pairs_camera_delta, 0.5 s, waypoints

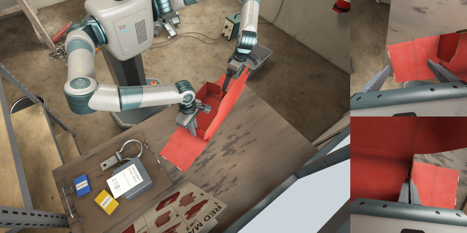R 90 75 879, 22 63 74, -59 69 -42, 3. L 300 -186 1030, -4 55 83, -59 66 -46, 126. Base. Camera 811, 0 -51 -86

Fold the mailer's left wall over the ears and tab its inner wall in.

R: position x=+0 y=+6 z=+11 rotation rx=+0.2 ry=-0.1 rz=+0.0 grip=-3 | L: position x=+2 y=+11 z=+2 | base forward=+0 left=+0 turn_left=+0.0
